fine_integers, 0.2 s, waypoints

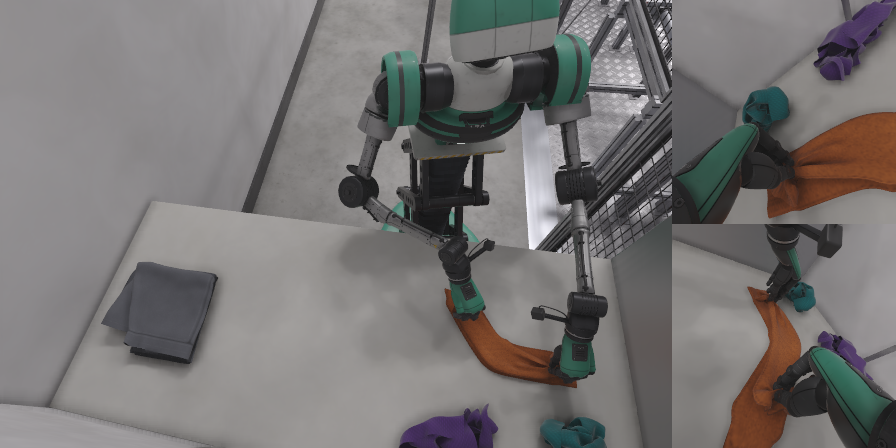R 517 -50 875, 3 2 -100, 93 35 4, 0, tips 15 41 124, 23 51 126, 7 52 126, -13 47 122, -27 49 110. L 688 136 876, 3 0 -100, -99 13 -3, 0, tips 15 -39 126, 21 -53 126, 3 -50 125, -13 -47 122, -27 -49 110. Base. Camera 818 -356 1950, -49 -4 -87, 5 100 -8
51739,-5020,87525,17772,25751,556,0,1491,4079,12413,2273,5099,12593,735,5201,12591,-1293,4712,12201,-2712,4905,10965,68819,13603,87556,-20566,23468,-271,0,1539,-3926,12577,2132,-5300,12641,299,-4979,12461,-1273,-4735,12181,-2711,-4855,10952,0,0,0

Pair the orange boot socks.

50951,-4312,86783,17836,25847,284,50,2008,7921,10215,1811,2723,11397,454,3973,11901,-1290,4741,12197,-2710,4943,10962,68008,14338,86816,-20656,23658,59,0,2093,-8275,10188,1817,-2795,11417,460,-4040,11881,-1272,-4798,12155,-2701,-4852,10952,-1,16,1
